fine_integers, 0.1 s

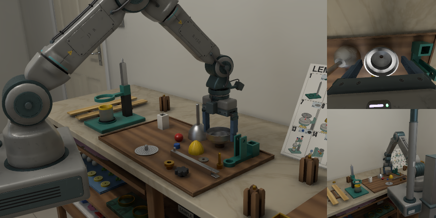R 625 12 57, 0 0 -100, 28 -96 0, 108. Camera 77 -929 486, 34 89 -30, 93 -37 -6
62489,1229,5710,-31066,-4401,45,10836

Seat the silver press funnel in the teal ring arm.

62495,1249,5691,-31148,-4412,3,8236
